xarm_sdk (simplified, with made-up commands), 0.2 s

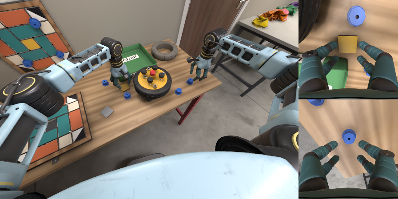R 508 -408 66, 0 0 -100, 99 -17 0, 42, tips 19 -29 131, 19 29 131, -19 29 131, -19 -29 131. L 572 29 52, 0 0 -100, -38 93 0, 42, tips 18 29 131, 19 -29 131, -19 -29 131, -19 29 131. Base. Head -14 57. Camera 122 -19 532, 52 -13 -84, -25 -97 0
right.set_servo_cartesian([508.3, -408.2, 65.6, 179.8, -0.2, 80.3])
right.set_gripper_position(322)
right.move_thumb(18.6, -29.5, 130.7)
right.move_index(18.6, 29.0, 130.8)
right.move_middle(-18.6, 28.9, 130.9)
right.move_ring(-18.6, -29.4, 130.6)
left.set_servo_cartesian([571.6, 28.7, 51.8, -180.0, -0.2, -157.9])
left.set_gripper_position(323)
left.move_thumb(18.4, 29.2, 131.4)
left.move_index(18.6, -29.5, 131.2)
left.move_middle(-18.6, -29.2, 131.1)
left.move_ring(-18.6, 29.4, 131.2)
base.move(0.0, 0.0, 0.0)
head.move(-14.2, 57.3)

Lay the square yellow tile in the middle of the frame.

right.set_servo_cartesian([508.4, -408.2, 65.5, 179.7, -0.1, 80.3])
right.set_gripper_position(321)
right.move_thumb(18.6, -29.9, 130.7)
right.move_index(18.6, 28.8, 130.8)
right.move_middle(-18.6, 28.7, 130.9)
right.move_ring(-18.6, -30.2, 130.6)
left.set_servo_cartesian([572.0, 27.3, 33.5, -180.0, -0.2, -158.1])
left.set_gripper_position(320)
left.move_thumb(18.4, 29.0, 131.4)
left.move_index(18.6, -29.2, 131.2)
left.move_middle(-18.6, -28.6, 131.0)
left.move_ring(-18.6, 29.5, 131.2)
base.move(0.1, 0.2, 0.0)
head.move(-14.1, 57.3)
